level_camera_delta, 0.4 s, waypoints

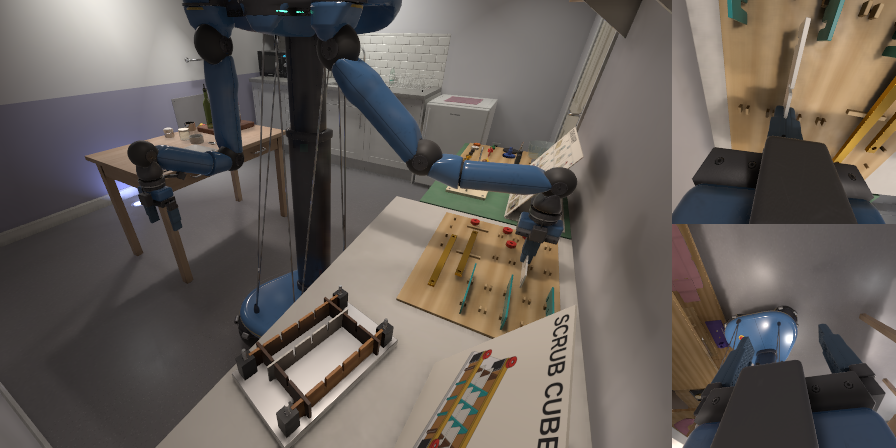R -538 519 840, 0 100 0, -90 0 44, 94. L 533 524 679, 0 100 0, -86 0 51, 3. Base. Camera 1400, 1 53 85, 100 -1 0

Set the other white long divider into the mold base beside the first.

R500500500 L459449458500507501497 B500500500
